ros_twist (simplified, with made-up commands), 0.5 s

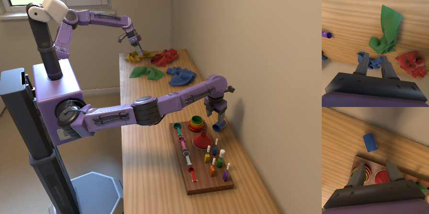R 677 -343 122, 18 5 -98, 22 -98 -1, 59. L 595 373 178, 30 -30 -91, 45 88 -14, 37. Base. Camera 69 -991 844, 35 71 -61, 90 -45 0

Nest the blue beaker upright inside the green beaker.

right_twist: {linear: {x: 0.038, y: 0.018, z: -0.079}, angular: {x: 0.00, y: -0.08, z: 0.15}}
right_gripper: {position: 0.059}
left_twist: {linear: {x: 0.000, y: 0.000, z: 0.000}, angular: {x: 0.00, y: 0.00, z: 0.00}}
left_gripper: {position: 0.037}
cmd_vel: {linear: {x: 0.000, y: 0.000}, angular: {z: 0.000}}
